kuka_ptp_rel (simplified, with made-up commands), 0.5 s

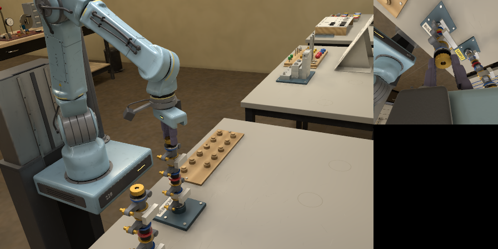R joints 36 9 35 118 -24 64 -77, 437 -32 250, 0 0 -100, 88 -47 0, 27. Torso joints 541. Base. Camera 911 -698 666, -47 77 -43, 87 49 -9

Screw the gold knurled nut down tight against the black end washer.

PTP_REL {A1 -8.17, A2 0.82, A3 -7.55, A4 -1.70, A5 0.76, A6 0.36, A7 52.78}
GRIP(17.4)
